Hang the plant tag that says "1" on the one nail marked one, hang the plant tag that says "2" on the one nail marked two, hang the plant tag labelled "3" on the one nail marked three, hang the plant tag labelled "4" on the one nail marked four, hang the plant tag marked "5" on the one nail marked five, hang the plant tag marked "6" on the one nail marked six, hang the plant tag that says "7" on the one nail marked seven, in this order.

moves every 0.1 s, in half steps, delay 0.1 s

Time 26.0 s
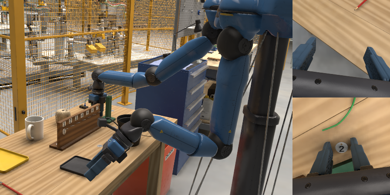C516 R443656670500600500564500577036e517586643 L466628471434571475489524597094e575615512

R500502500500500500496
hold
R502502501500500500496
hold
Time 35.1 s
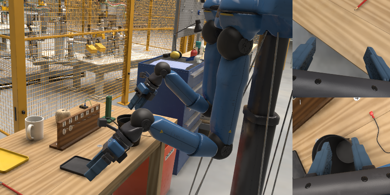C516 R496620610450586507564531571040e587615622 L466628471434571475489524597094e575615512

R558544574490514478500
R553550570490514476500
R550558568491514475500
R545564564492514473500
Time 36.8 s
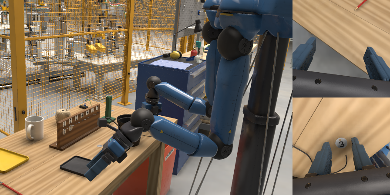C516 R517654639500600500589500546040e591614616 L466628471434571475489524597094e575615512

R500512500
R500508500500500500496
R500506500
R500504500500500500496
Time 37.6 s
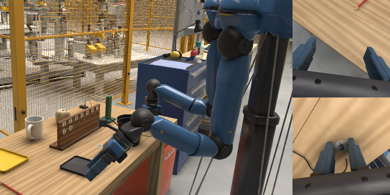C516 R517657639500600500589500547028e591614616 L466628471434571475489524597094e575615512

hold
R499504502500500500496
hold
R500500500499500502496
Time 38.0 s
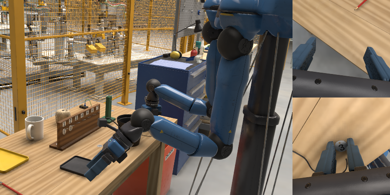C516 R517657639500600500588500547024e592614616 L466628471434571475489524597094e575615512

R498482499501498507505
R496456498501496513500
R490430492502496520500
R484414482504496526500
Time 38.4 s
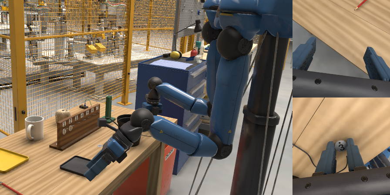C516 R516652639495600500588505548024e593614615 L466628471434571475489524597094e575615512

R471408471504494528500
R460410462504494528500
R449418455506494528500
R441426449508494527500
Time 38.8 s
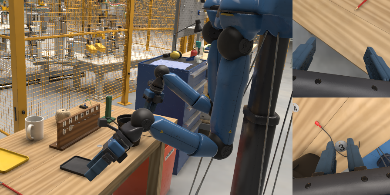C516 R511633633475597503583520552024e594614616 L466628471434571475489524597094e575615512

R433438442509494525500
R428448438507494525500
R424460434507494525500
R422470433510494524500
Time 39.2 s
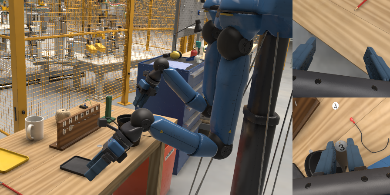C516 R496619621456589508576532557024e586615620 L466628471434571475489524597094e575615512

R420482432511494520500
R417494433511496520500
R417504435511496520500
R418512436512496518500
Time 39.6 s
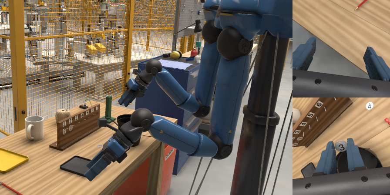C516 R479615605442581513568539562024e574615617 L466628471434571475489524597094e575615512

R419520438515496517500
R420528443515496515500
R420538447516496513500
R421544454518498514500
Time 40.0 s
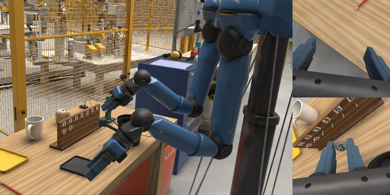C516 R460619592432571520561539568024e564613612 L466628471434571475489524597094e575615512

R428544464519498512500
R440542477518498510500
R456534491516500509500
R474524500513500505500
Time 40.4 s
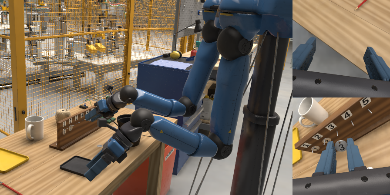C516 R445628583426561528557535574024e556611605 L466628471434571475489524597094e575615512

R490512504
R497504503502500501500
hold
hold
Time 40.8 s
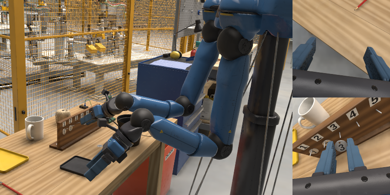C516 R441631583425558532556532576024e554610604 L466628471434571475489524597094e575615512

hold
hold
R501500503
hold
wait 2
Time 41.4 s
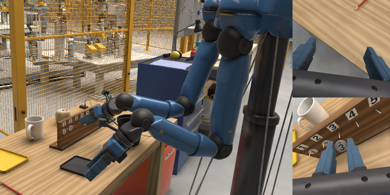C516 R441631583425558532556532576024e554610604 L466628471434571475489524597094e575615512

R491508505
R482516508
R482514508
R489508506
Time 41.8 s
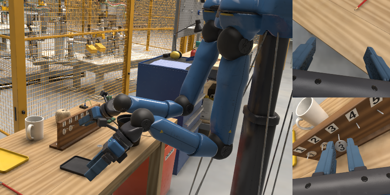C516 R439634584425558532556532576024e553609604 L466628471434571475489524597094e575615512

hold
hold
hold
R500500500
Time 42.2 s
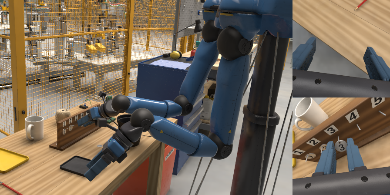C516 R438634585425558532556532576024e552609604 L466628471434571475489524597094e575615512

hold
R498500499
hold
hold
hold
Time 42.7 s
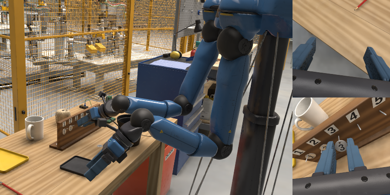C516 R437634585425558532556532576024e552609604 L466628471434571475489524597094e575615512

R497500501
R494502504
R492502503
R492502503
R495502502
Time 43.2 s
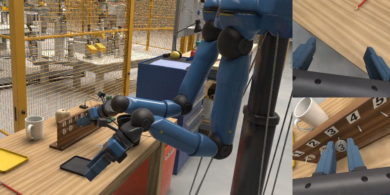C516 R436635585425558532556532576024e551609604 L466628471434571475489524597094e575615512

R496502500
hold
hold
hold
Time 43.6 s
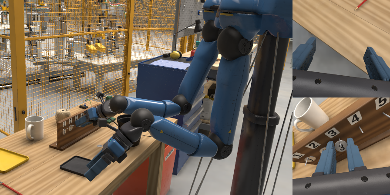C516 R435635586425558532556532576024e550609604 L466628471434571475489524597094e575615512

R502500501500500500516
hold
R500500500
hold
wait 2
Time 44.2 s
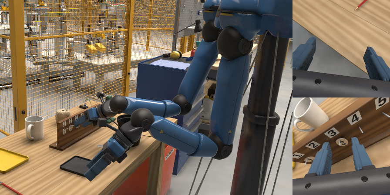C516 R435635586425558532556532576040e550609604 L466628471434571475489524597094e575615512

hold
hold
R512492496494502500500
R526482494485504500500
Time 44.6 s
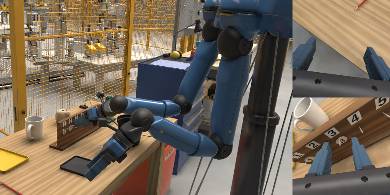C516 R435635585425558532557532576040e550609604 L466628471434571475489524597094e575615512

R539470499478508500500
R545460506474510500500
R548452515470512499500
R549450527470514494500
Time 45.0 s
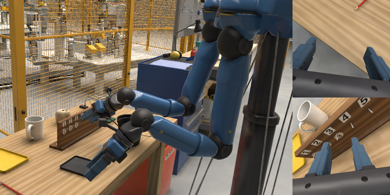C516 R444628586427563525561545566040e555611606 L466628471434571475489524597094e575615512

R547452539469514491500
R543454548470516490500
R539460557472516489500
R537468563473518487500
